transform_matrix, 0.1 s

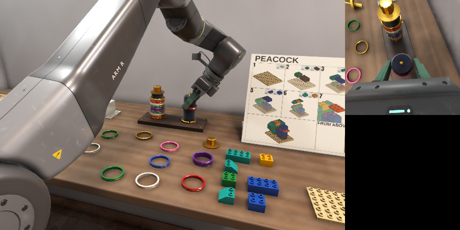R 735 -90 88, 10 57 -82, 98 -19 -1, 55. Base. Camera -57 -248 344, 90 25 -35, 28 -96 2
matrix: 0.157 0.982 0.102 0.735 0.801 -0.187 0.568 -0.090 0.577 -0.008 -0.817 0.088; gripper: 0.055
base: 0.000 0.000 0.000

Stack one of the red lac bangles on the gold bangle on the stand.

matrix: 0.157 0.982 0.103 0.734 0.802 -0.188 0.567 -0.090 0.576 -0.007 -0.817 0.056; gripper: 0.049
